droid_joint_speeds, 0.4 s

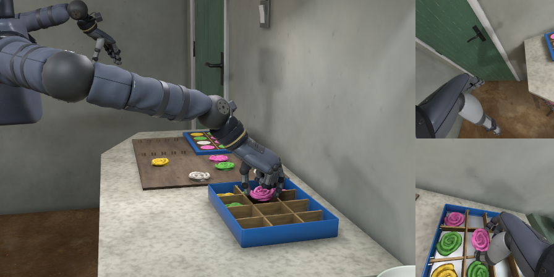R joints 88 72 -105 85 63 -41 63, 599 -493 50, 9 16 -98, 86 -51 0, 33, tips 15 13 124, 15 76 125, 6 45 62, -10 43 56, -22 42 51. L joints 67 107 -47 126 79 -79 51, 380 479 265, 0 0 -100, -88 -48 0, 96, tips 15 12 123, 21 -106 124, 4 -106 125, -13 -107 122, -28 -104 102. Torso joints 642. Base. Camera 148 -1454 436, 31 92 -24, 95 -32 0

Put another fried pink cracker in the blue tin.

[0.06, -0.02, -0.11, -0.02, 0.01, 0.05, 0.03, 0.81, 0.000, -0.029, 0.004, -0.003, 0.026, 0.005, 0.000, 0.000, 0.000, 0.000, 0.000, 0.000, 0.000, 0.000, 0.000, 0.00, -0.01, 0.01, 0.00, 0.00, -0.01, 0.00, 0.00, 0.000, 0.000, 0.000, 0.000, 0.000, 0.000, 0.000, 0.000, 0.000, 0.000, 0.000, 0.000, 0.000, 0.000, 0.000, -0.001, 0.000, 0.000, 0.000]
